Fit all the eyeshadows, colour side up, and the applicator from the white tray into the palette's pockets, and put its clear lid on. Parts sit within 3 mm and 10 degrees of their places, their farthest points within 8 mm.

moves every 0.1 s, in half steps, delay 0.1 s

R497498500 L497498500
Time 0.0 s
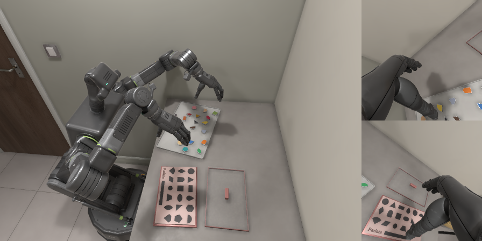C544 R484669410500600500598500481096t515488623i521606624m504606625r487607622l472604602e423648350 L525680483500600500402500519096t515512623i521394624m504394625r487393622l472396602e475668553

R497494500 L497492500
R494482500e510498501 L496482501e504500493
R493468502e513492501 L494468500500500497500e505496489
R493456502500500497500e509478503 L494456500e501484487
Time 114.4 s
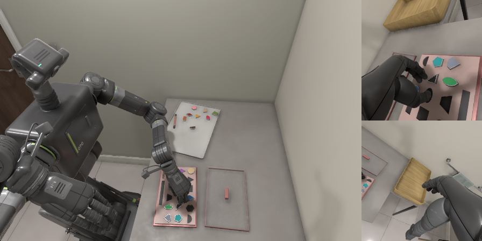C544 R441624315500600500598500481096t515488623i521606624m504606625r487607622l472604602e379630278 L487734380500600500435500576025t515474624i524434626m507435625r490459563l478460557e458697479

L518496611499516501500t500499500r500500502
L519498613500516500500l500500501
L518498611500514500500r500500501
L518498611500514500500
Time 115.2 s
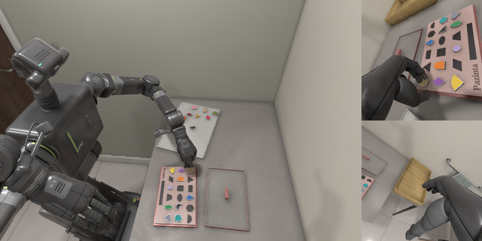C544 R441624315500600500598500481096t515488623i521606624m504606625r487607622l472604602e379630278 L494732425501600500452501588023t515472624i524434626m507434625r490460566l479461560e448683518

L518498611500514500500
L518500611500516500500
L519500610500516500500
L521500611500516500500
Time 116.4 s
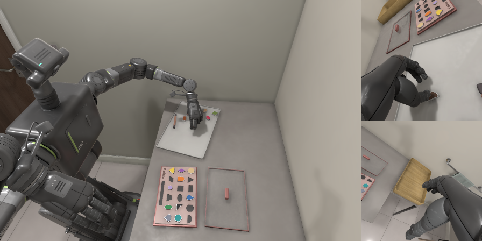C544 R441624316500600500598500481096t515488623i521606624m504606625r487607622l472604602e379630278 L505735491500600499481501598023t515472624i524434626m507434625r490460566l479461560e433670537

L503522508503510500500
L501510501
hold
L499500499500500500500
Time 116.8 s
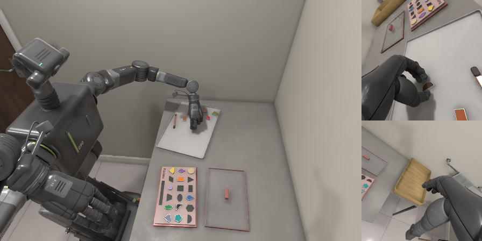C544 R441624316500600500598500481096t515488623i521606624m504606625r487607622l472604602e379630278 L506740496500600500489500599023t515472624i524434626m507434625r490460566l479461560e435672535

hold
hold
L500498500
hold
L501498499
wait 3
L499504499
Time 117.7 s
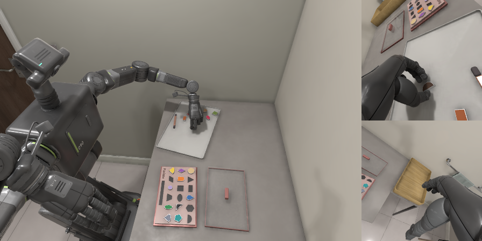C544 R441624316500600500598500481096t515488623i521606624m504606625r487607622l472604602e379630278 L506740495500600500489500599023t515472624i524434626m507434625r490460566l479461560e435673534

L497512497500502500500
L497516497
L500514497t500497500i500504500m500503500
L501508499t500495500i500506500m500505500
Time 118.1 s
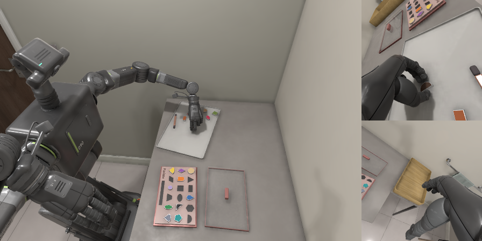C544 R441624316500600500598500481096t515488623i521606624m504606625r487607622l472604602e379630278 L506743495500600500489500599023t515472624i524434626m507434625r490460566l479461560e435674534

L501504499t500495500i500506500m500505500
Lt500495500i500506500m500505500
L499500499t500495500i500506500m500505500
Lt500500499i499502500m500505500
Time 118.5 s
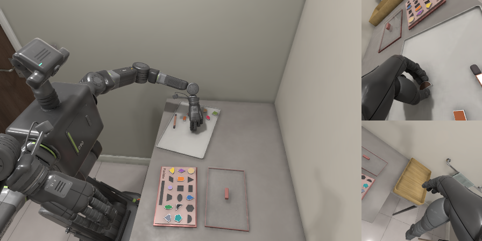C544 R441624316500600500598500481096t515488623i521606624m504606625r487607622l472604602e379630278 L506744495500600500489500599013t515468625i524440626m507440626r490460566l479461560e435674533

Lt500495498i499503499m500501499
Lt501490497i499504498m499502498r500500497l500500498
L499496501t501488497l501500497
L499486501i499505498m500503498r500500497
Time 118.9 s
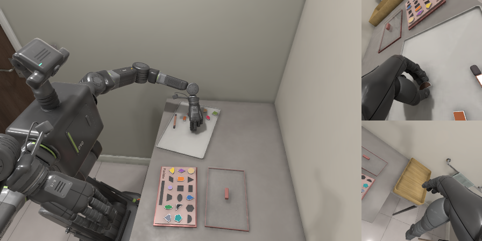C544 R441624316500600500598500481096t515488623i521606624m504606625r487607622l472604602e379630278 L506744495500600500489500599012t515468624i524441626m506440625r490460565l478461559e435674533

L501472496500496500500t501491498m500504498r500500497l501499497
L501456487500490500500r500500497
L498452465500482500500l500500498
L496456435500476500500r500500497l500500498
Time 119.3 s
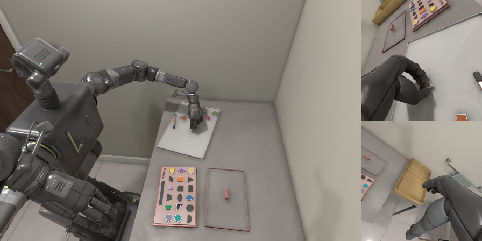C544 R441624316500600500598500481096t515488623i521606624m504606625r487607622l472604602e379630278 L506738493500600500485500599011t515467624i524441626m506440625r490460561l479460555e434672535

L495468410500472500500
L494480397500470500500r500499497l500499498
L494492394500468500500
L494496391499468499500e521508484
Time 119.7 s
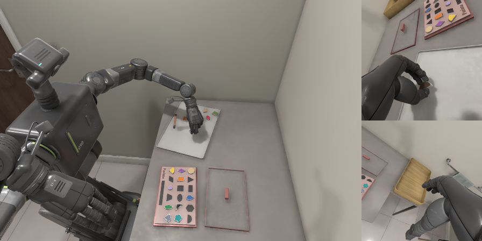C544 R441624316500600500598500481096t515488623i521606624m504606625r487607622l472604602e379630278 L505732478500600500468500595011t515467624i524441626m506440625r490460558l479460553e434670536

L494498391499470499500r499499499l500499498
L494498391497470500500
L494500394499468501500
L494498394500468500500t502491497r500499499
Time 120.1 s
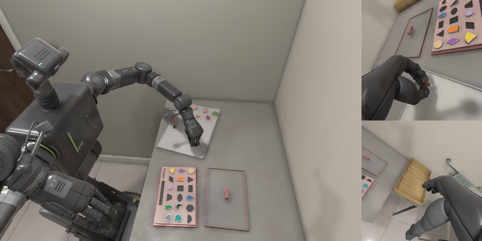C544 R441624316500600500598500481096t515488623i521606624m504606625r487607622l472604602e379630278 L504732453500600499447500585011t515467624i524441626m506440625r490459557l478459551e439673531

L494498391500468500500
L495498395500468500500
L494498394500468500500
L495498395500470500500
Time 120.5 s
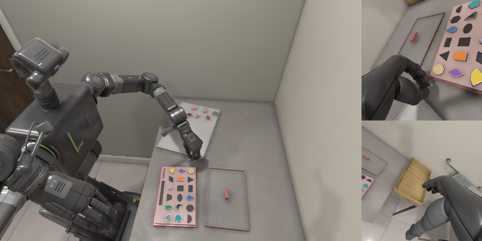C544 R441624315500600500598500481096t515488623i521606624m504606625r487607622l472604602e379630278 L503732434500600500431500573011t515467624i524441626m506440625r490458556l478459551e447682519

L494498394499470499500
L494498394499468499500e536538396
L494498394500468500500
L494498394500470500500
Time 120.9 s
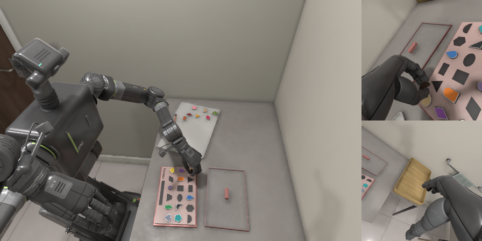C544 R441624315500600500598500481096t515488623i521606624m504606625r487607622l472604602e379630278 L502732412500600499417500556011t515467624i524441626m506440625r490458556l478459551e455692500

L492500395500470500500
L492500395501470499500
L494498394501470499500e509506373
L494498397500470500500e502496374
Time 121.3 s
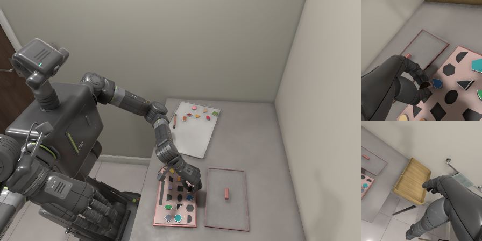C544 R441624315500600500598500481096t515488623i521606624m504606625r487607622l472604602e379630278 L500732390500600500407500537011t515467624i524441626m506440625r490458556l478459551e459697476

L492504401499470499500e493494377
L492508407499470499500e486486381
L493516424500474500500e490478401
L495522448500478500500e496474429
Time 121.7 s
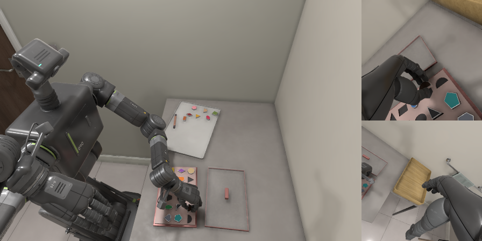C544 R441624315500600500598500481096t515488623i521606624m504606625r487607622l472604602e379630278 L499734366500600500401500514011t515467624i524441626m506440625r490458556l478459551e458695450

L498524470499486499500e499480458
L500518489499494499500e501486482
L500510500e503492494
hold
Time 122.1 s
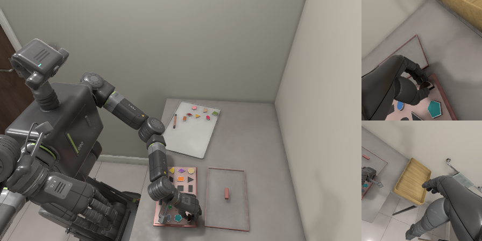C544 R441624315500600500598500481096t515488623i521606624m504606625r487607622l472604602e379629278 L499738360500600500400500505011t515467624i524441626m506440625r490458556l478459551e458691441

L499500504500500500500
hold
hold
hold
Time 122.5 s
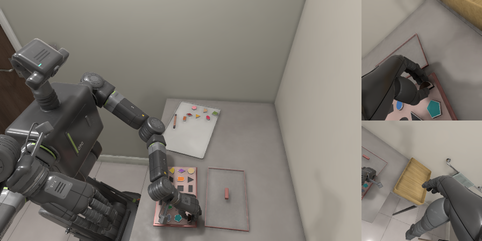C544 R441624315500600500598500481096t515488623i521606624m504606625r487607622l472604602e379629278 L499739361500600500400500505011t515467624i524441626m506440625r490458556l478459551e458691441

hold
hold
L499498504
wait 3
L500502503500496500500
L500504503500494500500e503492494
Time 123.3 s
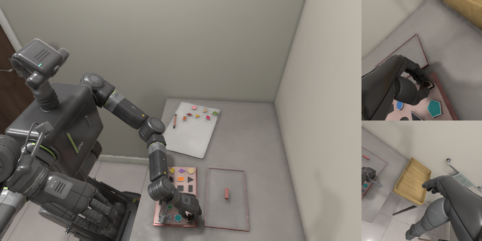C544 R441624315500600500598500481096t515488623i521606624m504606625r487607622l472604602e379629278 L499739361500600500400500505011t515467624i524441626m506440625r490458556l478459551e458691441

L497506503e507488496
L499504501t500494498m500503499r500499500e508486497
Lt500498500i500502500m500501500e507488498
L500500503t500501500i500499500m500499500r500501500
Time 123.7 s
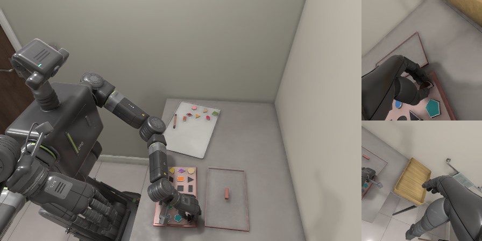C544 R441624315500600500598500481096t515488623i521606624m504606625r487607622l472604602e379630278 L499740361500600500400500502011t515467624i524441626m506440625r490458556l478459551e459689441

Li500498500m500498500r500501500
Lt501501500i500497500m500498500
Lt501502500i500497500m500497500
Li500497500m500498500
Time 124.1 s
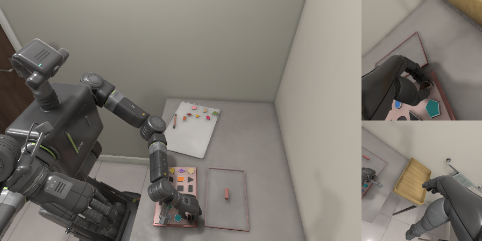C544 R441624315500600500598500481096t515488623i521606624m504606625r487607622l472604602e379630278 L499741361500600500400500503015t515469624i524440626m506439625r490458556l478459551e460689441

Lt500502500i500497500
hold
hold
Li500499500
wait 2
L499486501t500504500i500496500m500497500r500501502l500501501e508486500
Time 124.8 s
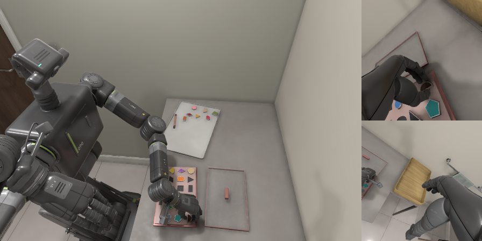C544 R441624315500600500598500481096t515488623i521606624m504606625r487607622l472604602e379630278 L499741361500600500400500503019t515471624i524436625m506437625r490458556l478459551e460689441

L499474504t500505500r500501504l500501503e516478504
L499464521500502500500t500502500m500497500l501502507e520480522
L500464547i500499500r500501506e521490548
L497470575500504500500l500500503e521498576
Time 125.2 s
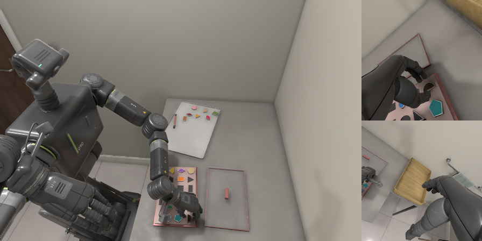C544 R441624315500600500598500481096t515488623i521606624m504606625r487607622l472604602e379630278 L499737362500600500400500503027t515475624i524433625m506434625r490459559l478460554e462686443

L498480598r500500504l500500502e519504596
L497490610r500500502l500500502e513506607
L495496612500502500500r500500502e506504609
L495498609500504500500e499500608
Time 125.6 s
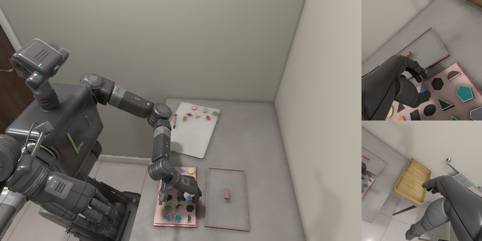C544 R441624315500600500598500481096t515488623i521606624m504606625r487607622l472604602e379629278 L499732380501600500400501505026t515474624i524433625m506433625r490460564l478461558e466686461

L495498609e492498609
L497498610501502501500e485494608
L498500612501502501500e481488606
L498498612
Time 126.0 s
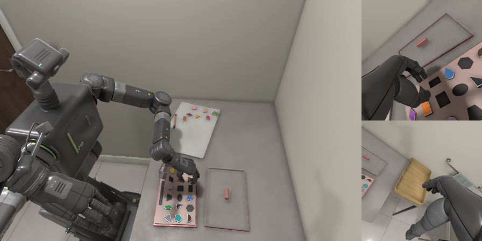C544 R441624315500600500598500481096t515488623i521606624m504606625r487607622l472604602e379630278 L498732403501600500400501507026t515474624i524433625m506433625r490460566l478461559e465686484

L497498610500504500500
L497498610
L497500610e454468603
L497500610501502501500e450462599
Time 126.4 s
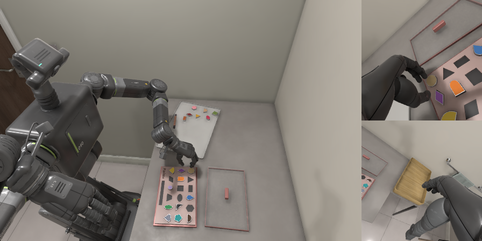C544 R441624315500600500598500481096t515488623i521606624m504606625r487607622l472604602e379630278 L497732422501600500400501509026t515474624i524433625m506433625r490460566l478461559e458682506

L497498610501504501500e444458593
L497500610e437456589
L497498610500502500500e431452583
L498498609500502500500e428448578
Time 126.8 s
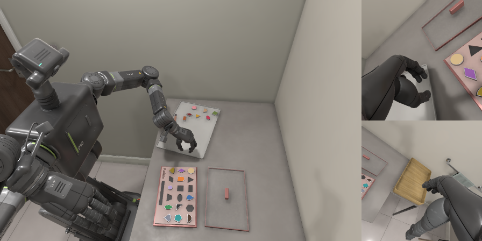C544 R441624315500600500598500481096t515488623i521606624m504606625r487607622l472604602e379630278 L496732448500600500401500511026t515474624i524433625m506433625r490460566l478461559e446674525

L498500609499504501500
L498500609
L498500609500502500500
L497498610
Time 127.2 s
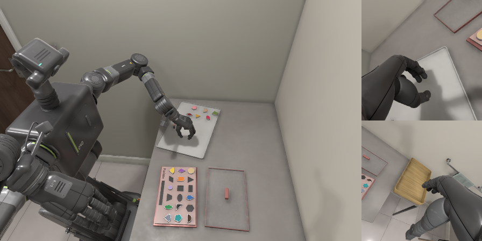C544 R441624316500600500598500481096t515488623i521606624m504606625r487607622l472604602e379630278 L496732467500600500401500513026t515474624i524433625m506433625r490460566l478461559e432663539

L498500609500502500500
L498500609500504500500
L498502609
L498508603500502500500
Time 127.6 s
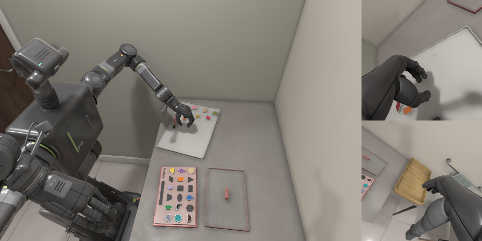C544 R441624316500600500598500481096t515488623i521606624m504606625r487607622l472604602e379630278 L495732493500600500401500515026t515474624i524433625m506433625r490460566l478461559e418653546

L499516593500502500500
L499526574
L501530551500502500500
L501528525500504500500
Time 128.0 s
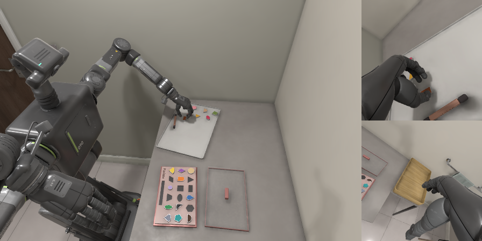C544 R441624316500600500598500481096t515488623i521606624m504606625r487607622l472604602e379630278 L494735512500600500401500516026t515474624i524433625m506433625r490460566l478461559e411647548

L502522510
L500512500
hold
hold
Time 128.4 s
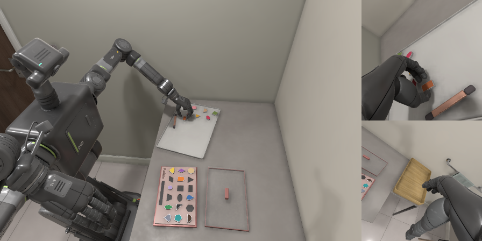C544 R441624316500600500598500481096t515488623i521606624m504606625r487607622l472604602e379630278 L494740515500600500402500518026t515474624i524433625m506433625r490460566l478461559e412648548

hold
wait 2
L503500497
L504500496
hold
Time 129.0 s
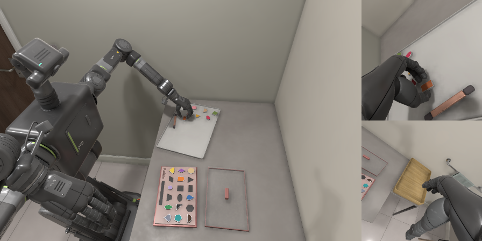C544 R441624316500600500598500481096t515488623i521606624m504606625r487607622l472604602e379630278 L494740515500600500402500518026t515474624i524433625m506433625r490460566l478461559e412648548

hold
L501498499
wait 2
L501506501
L501512501
L501516501
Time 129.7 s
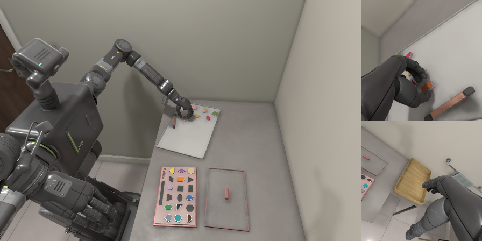C544 R441624316500600500598500481096t515488623i521606624m504606625r487607622l472604602e379630278 L495741515501600500402501518026t515474624i524433625m506433625r490460566l478461559e413648548

L501514499t500498500i500503500m500502500
L501510499t500495500i500505500m500505500
Li500505500
Lt500495500i500506500m500505500
